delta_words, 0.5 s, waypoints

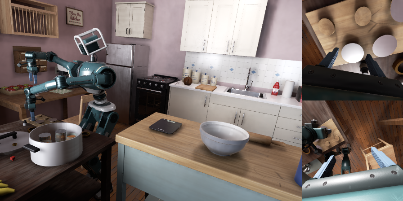R -950 347 1583, 1 100 1, -73 0 68, 100. L -875 598 1410, 0 100 0, 57 0 -82, 76. Base. Camera 633, 2 27 96, 100 -8 0

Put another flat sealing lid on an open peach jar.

R right 0 L left 1 down 4 tipaway 0 close 25 B500500500
